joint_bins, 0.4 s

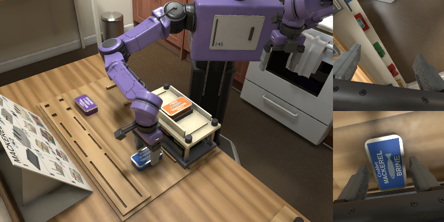R joints 63 57 118 88 -66 -116 -63, 549 -352 46, 0 0 -100, -79 -61 0, 72. L joints 142 40 69 123 100 100 -138, 346 96 258, 0 0 -100, 0 100 0, 94. Torso joints 750. Base. Camera 1132 -341 757, -74 6 -67, 4 100 4

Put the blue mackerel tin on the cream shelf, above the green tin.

128 128 127 127 127 129 127 143 128 128 128 128 128 128 128 255 128 128 128 128
